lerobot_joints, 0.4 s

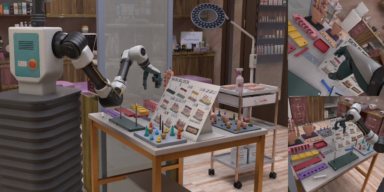R joints 30 15 105 -2 -101 25, 525 -355 218, 0 0 -100, 87 -49 0, 69, tips 15 5 124, 24 89 125, 6 89 125, -10 40 66, -21 39 60. Torso joints 384. Base. Camera -1512 -1178 588, 90 38 -19, 39 -92 0
{"j1.pos": 30.0, "j2.pos": 15.1, "j3.pos": 105.4, "j4.pos": -2.5, "j5.pos": -101.1, "j6.pos": 24.6, "grip.pos": 72, "thumb_x.pos": 15.0, "thumb_y.pos": 5.2, "thumb_z.pos": 124.5, "index_x.pos": 23.6, "index_y.pos": 88.6, "index_z.pos": 125.4, "middle_x.pos": 6.0, "middle_y.pos": 89.3, "middle_z.pos": 125.3, "ring_x.pos": -10.0, "ring_y.pos": 40.1, "ring_z.pos": 66.3, "little_x.pos": -21.3, "little_y.pos": 38.9, "little_z.pos": 59.8, "t1.pos": 383.6, "forward.pos": 0.0, "left.pos": 0.0, "turn_left.pos": 0.0}

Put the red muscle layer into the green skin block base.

{"j1.pos": 29.9, "j2.pos": 15.3, "j3.pos": 105.5, "j4.pos": -2.2, "j5.pos": -100.9, "j6.pos": 24.8, "grip.pos": 72, "thumb_x.pos": 15.1, "thumb_y.pos": 5.0, "thumb_z.pos": 124.4, "index_x.pos": 23.6, "index_y.pos": 88.8, "index_z.pos": 125.7, "middle_x.pos": 6.0, "middle_y.pos": 88.8, "middle_z.pos": 124.9, "ring_x.pos": -10.1, "ring_y.pos": 40.2, "ring_z.pos": 66.5, "little_x.pos": -20.5, "little_y.pos": 38.9, "little_z.pos": 59.9, "t1.pos": 383.7, "forward.pos": -1.4, "left.pos": 36.9, "turn_left.pos": 11.7}
